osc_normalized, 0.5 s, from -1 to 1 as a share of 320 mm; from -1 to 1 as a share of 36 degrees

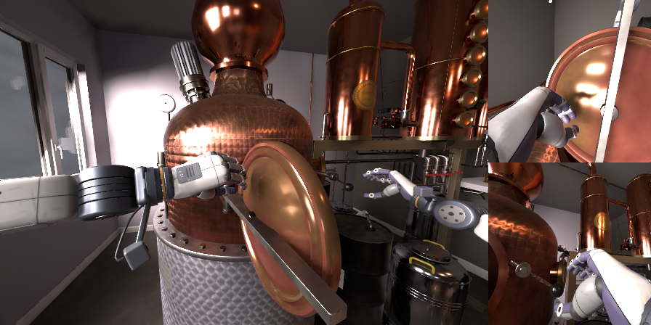R 662 -526 1379, 86 34 -38, 50 -39 77, 62, tips 15 8 125, 21 85 125, 4 86 125, -12 86 122, -28 88 109. L 497 -34 1435, 69 -60 -40, 30 74 -60, 10, tips 15 -34 124, 21 -60 125, 4 -60 125, -12 -60 122, -28 -62 109. Base. Camera 141 -10 1540, 98 -11 -13, -11 -99 0

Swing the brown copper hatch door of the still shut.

[0.066, -0.004, -0.033, 0.032, -0.093, -0.031, -0.30, 0.000, 0.000, 0.000, 0.000, 0.000, 0.000, 0.000, 0.000, 0.000, 0.000, 0.000, 0.000, 0.000, 0.000, 0.000, 0.047, -0.146, -0.001, -0.013, -0.060, 0.005, 0.78, 0.000, 0.000, 0.000, 0.000, 0.000, 0.000, 0.000, 0.000, 0.000, 0.000, 0.000, 0.000, 0.000, 0.000, 0.000, 0.000, 0.000, 0.000]
